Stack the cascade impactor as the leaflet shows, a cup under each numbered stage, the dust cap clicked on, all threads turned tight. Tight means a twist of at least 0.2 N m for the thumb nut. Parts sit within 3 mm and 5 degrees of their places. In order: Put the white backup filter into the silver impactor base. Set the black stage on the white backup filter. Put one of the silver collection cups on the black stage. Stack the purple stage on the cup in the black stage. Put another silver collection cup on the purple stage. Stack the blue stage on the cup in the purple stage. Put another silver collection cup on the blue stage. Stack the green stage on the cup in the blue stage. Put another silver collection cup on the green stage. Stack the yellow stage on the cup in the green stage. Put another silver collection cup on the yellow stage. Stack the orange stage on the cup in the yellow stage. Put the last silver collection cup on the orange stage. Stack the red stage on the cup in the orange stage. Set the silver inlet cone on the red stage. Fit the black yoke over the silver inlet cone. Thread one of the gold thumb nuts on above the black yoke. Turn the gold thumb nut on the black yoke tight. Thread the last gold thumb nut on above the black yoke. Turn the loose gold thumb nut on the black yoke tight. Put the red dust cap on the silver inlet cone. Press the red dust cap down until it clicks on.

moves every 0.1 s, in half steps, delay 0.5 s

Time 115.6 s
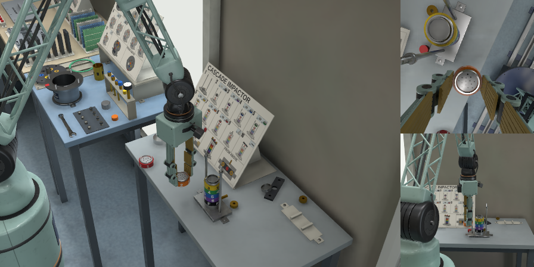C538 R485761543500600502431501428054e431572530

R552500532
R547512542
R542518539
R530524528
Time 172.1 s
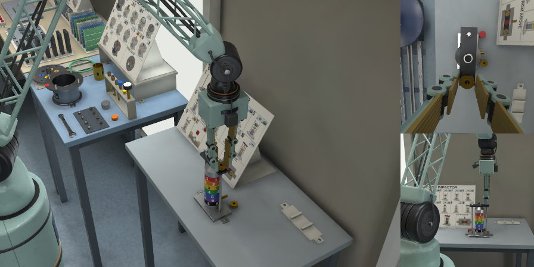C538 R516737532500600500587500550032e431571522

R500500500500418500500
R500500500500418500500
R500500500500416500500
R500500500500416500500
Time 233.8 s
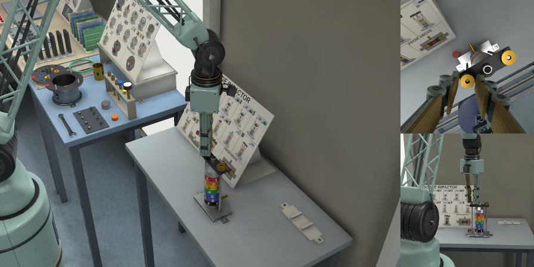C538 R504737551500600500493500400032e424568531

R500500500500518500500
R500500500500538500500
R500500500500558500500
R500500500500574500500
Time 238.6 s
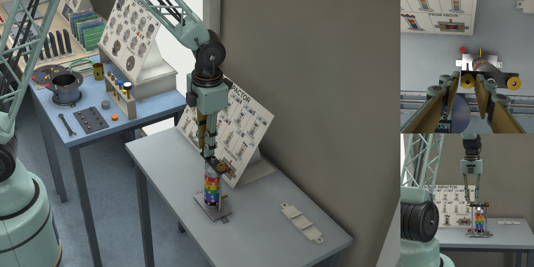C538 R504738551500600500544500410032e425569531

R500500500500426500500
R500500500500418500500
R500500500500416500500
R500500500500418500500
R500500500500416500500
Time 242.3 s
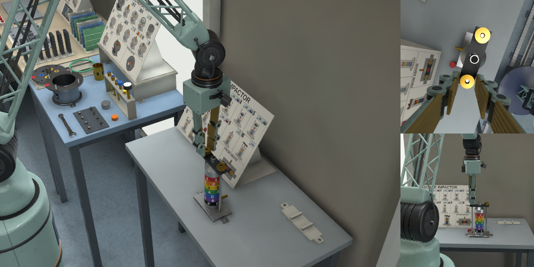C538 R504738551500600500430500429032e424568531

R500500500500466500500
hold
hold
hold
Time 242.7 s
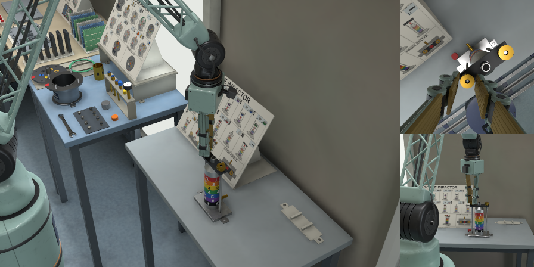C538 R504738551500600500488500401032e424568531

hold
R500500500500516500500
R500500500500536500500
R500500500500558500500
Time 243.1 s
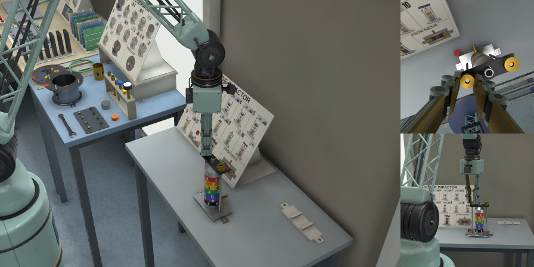C538 R504738551500600500503500400025e424568531

R500500500500574500500
R500500500500582500500
R500500500500584500500
R500502500500582500500
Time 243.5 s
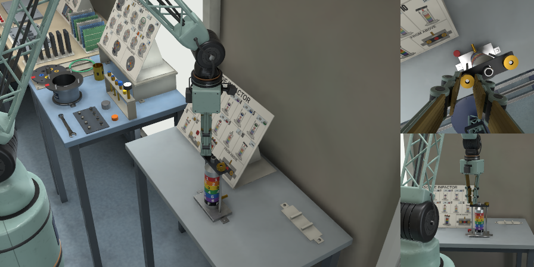C538 R504738551500600500491500400025e424568531

R500502500500582500500
R500502500500584500500
R500502500500582500500
R499502498500582500500
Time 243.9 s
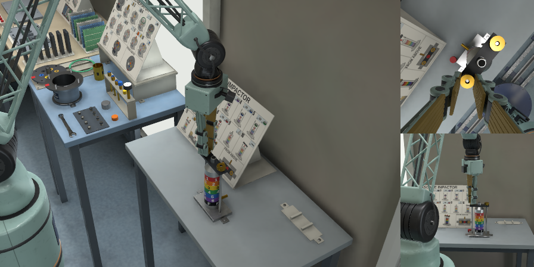C538 R504738551500600500444500417025e424568531

R499502498500584500500
R499502498500582500500
R497502499500582500500
R497502499500582500500
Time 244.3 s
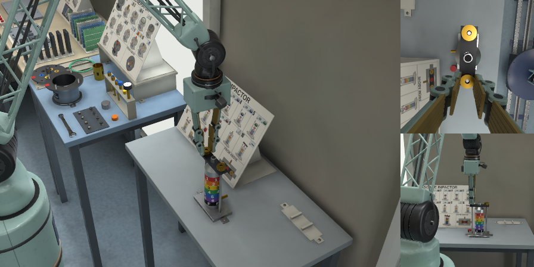C538 R504738551500600500407500464025e424568531

R497502499500582500500
R497502499500584500500
R497502499500584500500
R497502499500582500500
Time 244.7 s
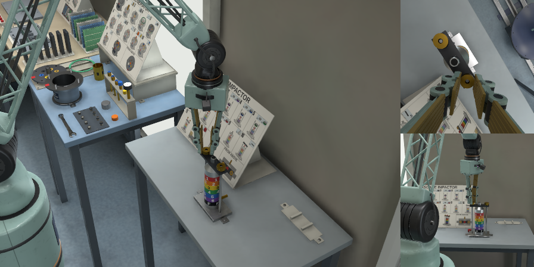C538 R504738551500600500403500523025e425568531

R497502499500582500500
R497502499500584500500
R498502501500582500500
R498502501500582500500
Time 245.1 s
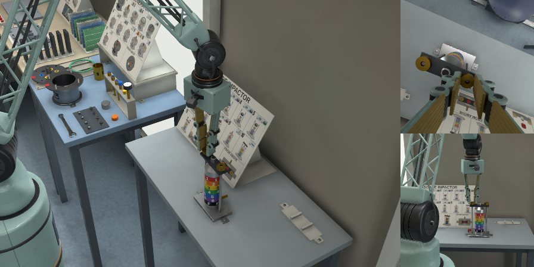C538 R504738551500600500434500575025e424568531

R498502501500584500500
R498502501501584502500
R498502501501582502500
R498502501500582500500
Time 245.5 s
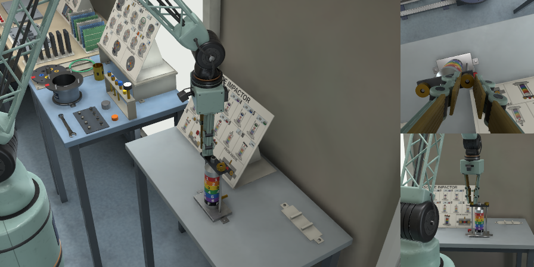C538 R504738551501600500496500600025e424568531

R498502501500584500500
R498502501500584500500
R498502501501582502500
R499502503501582502500
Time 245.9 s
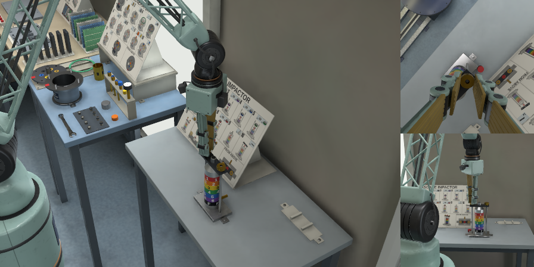C538 R504738551500600500554500584025e424568531

R499502503500582500500
R499502503500584500500
R498502501502582499500
R498502501502582499500
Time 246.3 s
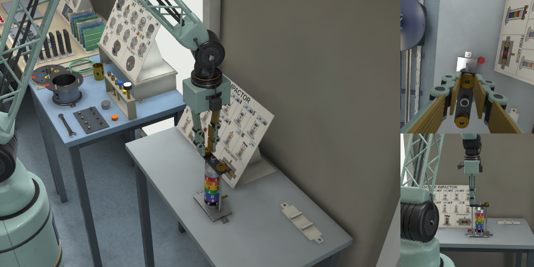C538 R504738551500600500593500537025e424568531

R499502503502582499500
R499502503500584500500
R501502502500584500500
R501502502500572500500
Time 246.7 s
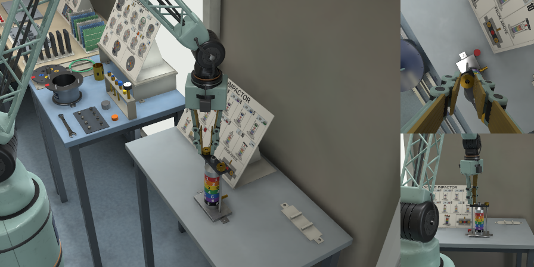C538 R504738551500600499597500477025e424568531

R501502502500554500510
R501502502500534500507
hold
hold
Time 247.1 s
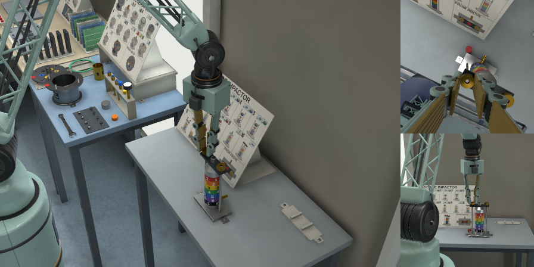C538 R504738551500600500567500426025e424568531

hold
R500498500
hold
hold
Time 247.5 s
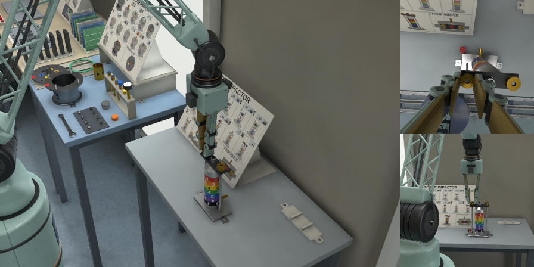C538 R504738551500600500544500410032e425569531

hold
R500500500500484500500
R500500500500464500500
R500500500500442500500
R500500500500426500500
R500500500500418500500
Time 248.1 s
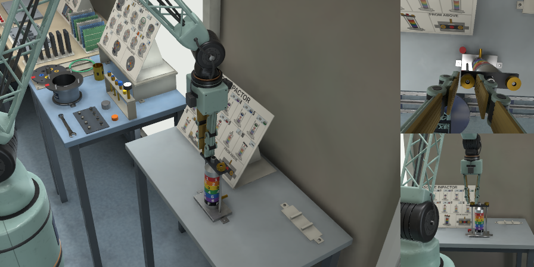C538 R504738551500600500544500410032e425569531

R500500500500418500500
R499500498501418502500
R499500498501418502500
R500500500500418500500
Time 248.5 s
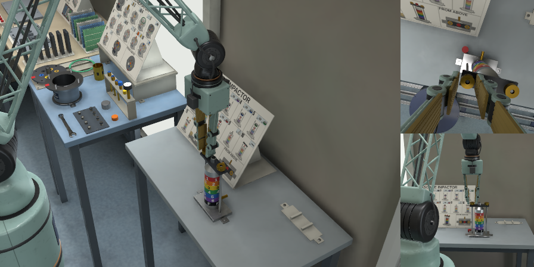C538 R504738551500600500564500423032e424568531

R500500500500416500500
R500500500500416500500
R500502500500418500500
R500500500500418500500
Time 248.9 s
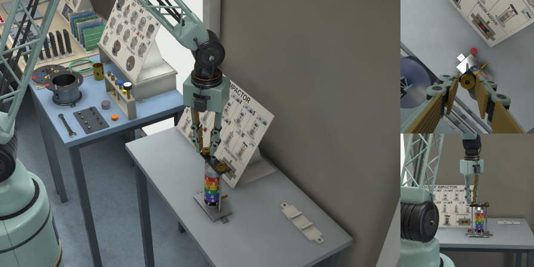C538 R504738551500600500596500473032e424568531

R500500500500418500500
R500500500500418500500
R500500500500418500500
R500500500500416500500
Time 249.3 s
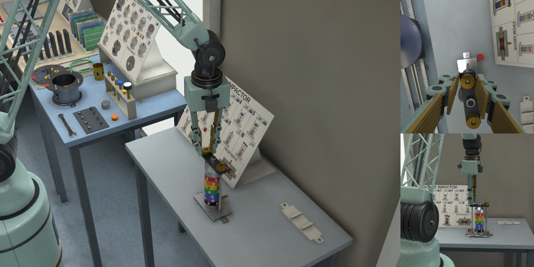C538 R504738551500600500594500534032e425569531

R500500500500416500500
R500500500500418500500
R500500500500418500500
R500500500500418500500
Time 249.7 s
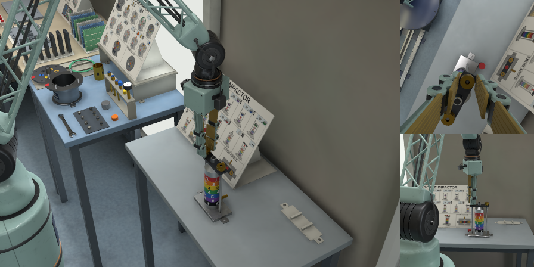C538 R504738551500600500558500581032e425568531

R500500500500418500500
R500500500500418500500
R500500500500416500500
R500500500500416500500
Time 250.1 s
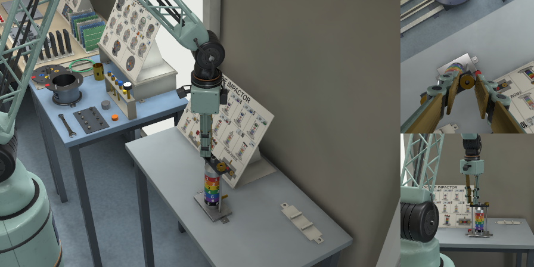C538 R504738551500600500493500600032e424568531

R500500500500416500500
R500500500500418500500
R500500500500418500500
R500500500500418500500
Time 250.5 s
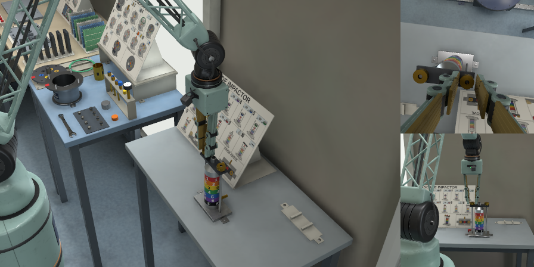C538 R504738551500600500437500578032e424568531

R500500500500418500500
R500500500500418500500
R500500500500416500500
R500500500500416500500
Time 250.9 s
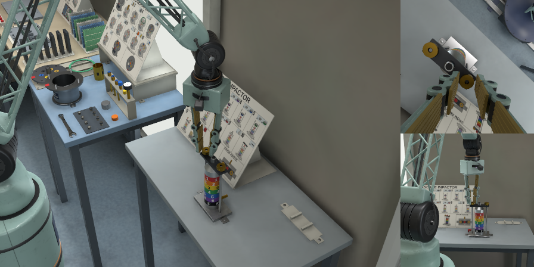C538 R504738551500600500406500535032e425568531

R500500500500418500500
R500500500500418500500
R500500500500418500500
R500500500500418500500
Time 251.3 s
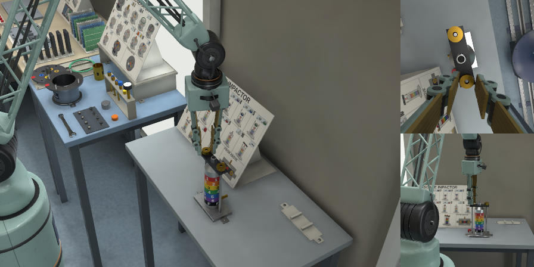C538 R504738551500600500403500475032e425569531

R500500500500416500500
R500500500500428500500
R500500500500446500483
R500500500500468500500
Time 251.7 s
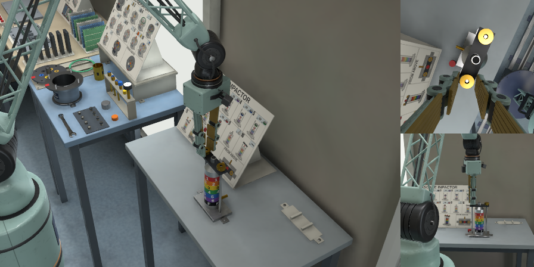C538 R504738551500600500435500424032e425569531

R500500500500486500500
hold
hold
hold
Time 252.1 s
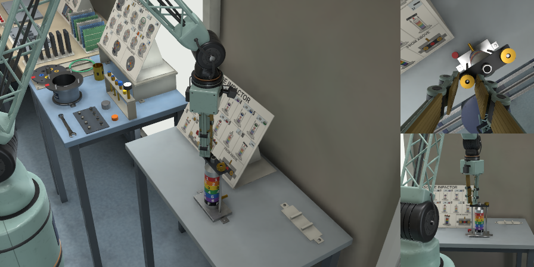C538 R504738551500600500488500401032e425569531

R500500500500518500500
R500500500500536500500
R500500500500558500500
R500500500500574500500
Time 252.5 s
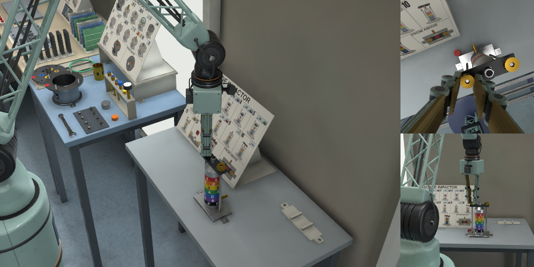C538 R504738551500600500503500400025e425569531

R500500500500582500500
R500500500500582500500
R500500500500582500500
R500500500500582500500
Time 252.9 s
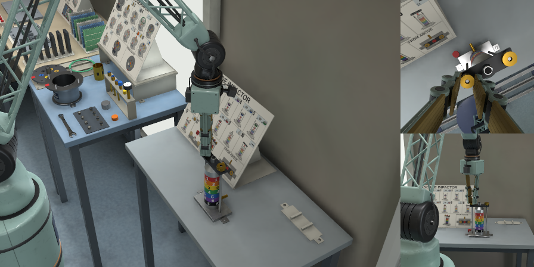C538 R504738551500600500479500402025e425569531

R500500500500584500500
R500500500500584500500
R499500498500582500500
R499500498500582500500
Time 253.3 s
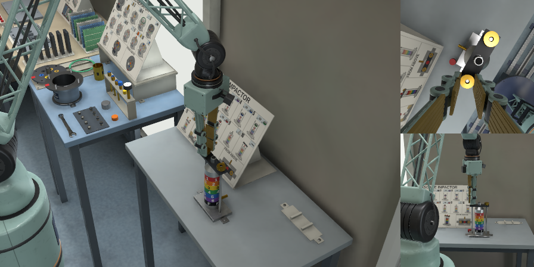C538 R504738551500600500433500426025e425569531

R499500498500582500500
R497500499500582500500
R497500499500582500500
R497500499500582500500
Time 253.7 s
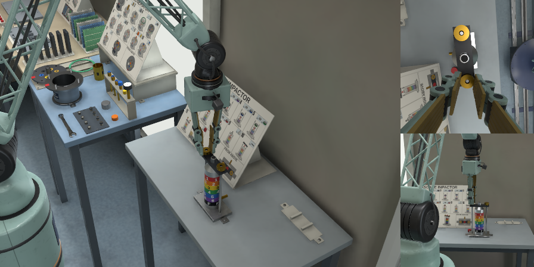C538 R504738551500600500401500486025e425569531

R497500499498584501500
R497500499498584501500
R497500499500584500500
R497500499500582500500
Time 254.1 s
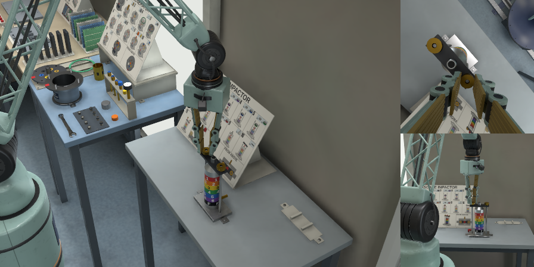C538 R504738551500600500411500545025e425569531

R497500499500582500500
R498500501501582502500
R498500501500582500500
R498500501500582500500
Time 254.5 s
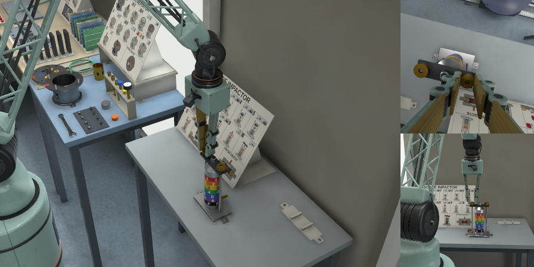C538 R504738551500600500446500584025e425569531

R498500501501584502500
R498500501501584502500
R498500501500582500500
R498500501500582500500
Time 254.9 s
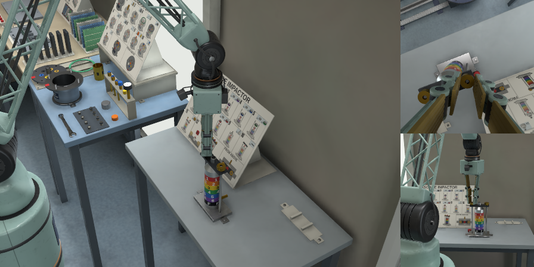C538 R504738551501600500504500600025e425569531

R498500501500584500500
R498500501503584501500
R498500501502582499500
R498500501500582500500
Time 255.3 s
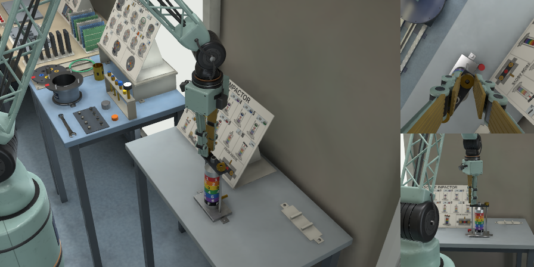C538 R504738551500600500561500579025e425569531

R499500503500582500500
R499500503500582500500
R499500503502582499500
R499500503502584499500
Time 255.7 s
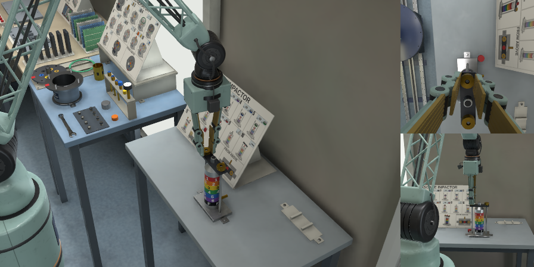C538 R504738551500600500595500530025e425569531

R500500500502584499500
R501500502500582500500
R501500502500572500500
R501500502500556500510
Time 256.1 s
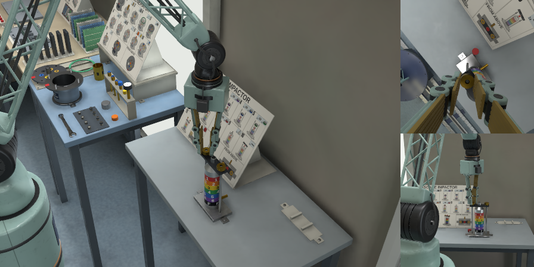C538 R504738551500600500593500463025e425569531

R498500501500536500507
hold
hold
hold
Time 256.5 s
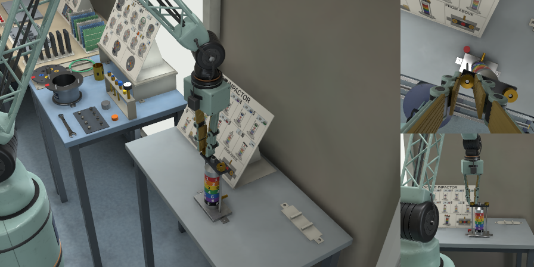C538 R504738551500600500562500422025e425569531

hold
R500500500500484500500
R500500500500464500500
R500500500500442500500
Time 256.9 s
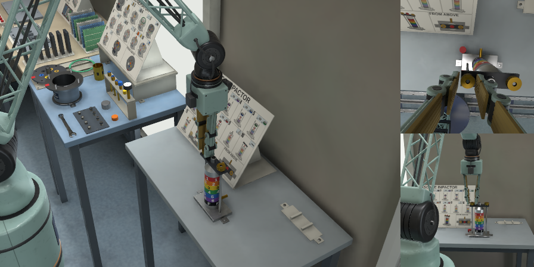C538 R504738551500600500544500410032e425569531

R500500500500426500500
R500500500500418500500
R500500500500416500500
R500500500500418500500
R500500500501418502500
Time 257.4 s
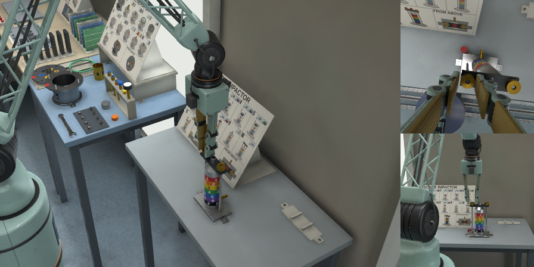C538 R504738551500600500559500419032e425569531

R500500500501418502500
R502500499500416500500
R500500500500416500500
R500500500500418500500
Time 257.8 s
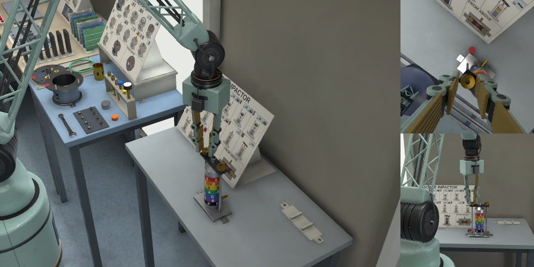C538 R504738551500600500591499460032e425569531

R500500500500418500500
R500500500500418500500
R500500500500420500500
R500500500500434500500
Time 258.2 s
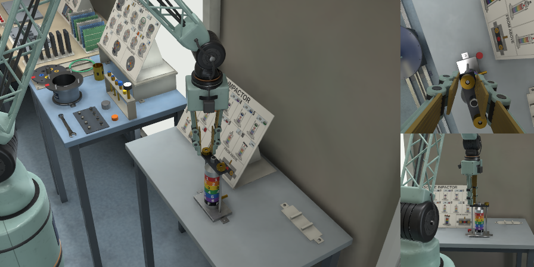C538 R504738551500600500598500519032e425569531

R500500500500452500482
R500500500500476500500
R500502500500492500500
hold
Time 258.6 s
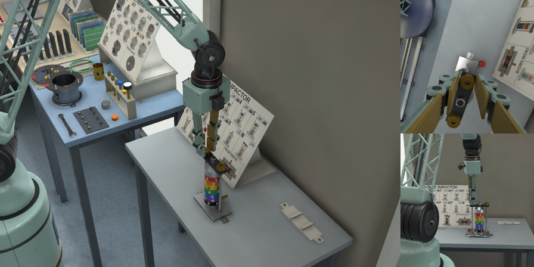C538 R504738551500600500569500572032e425569531

hold
hold
R500500500500516500500
R500500500500536500500
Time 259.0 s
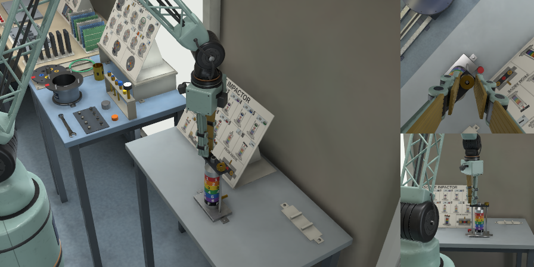C538 R504738551500600500539500592026e425569531

R500500500500552500500
R500500500500564500500
R500500500500570500500
R500500500500568500500
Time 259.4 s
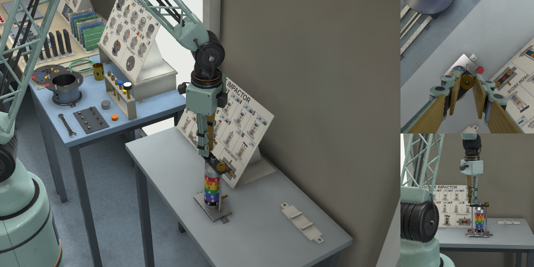C538 R504738551500600500539500592025e425569531

R500500500500558500500
R499500498500544500500
R499500498500526500500
R499500498500512500500
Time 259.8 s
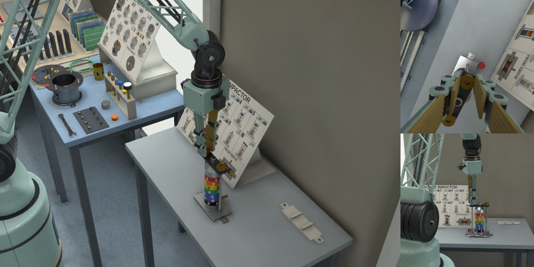C538 R504738551500600500571500570026e425569531

hold
hold
R500500500500512500500
R500500500500518500500
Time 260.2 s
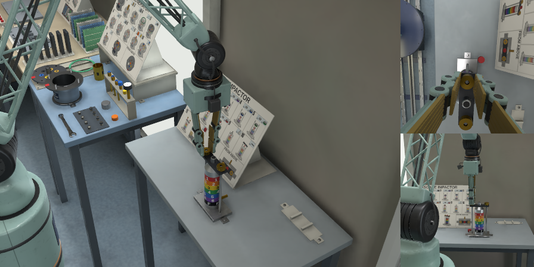C538 R504738551500600500591500540026e425569531

R500500500500516500500
hold
hold
R500500500500502500510
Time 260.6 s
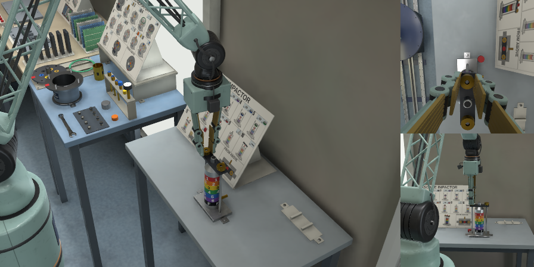C538 R504738551500600500592500538025e425569531

R500500500500502500508
hold
hold
R500498500
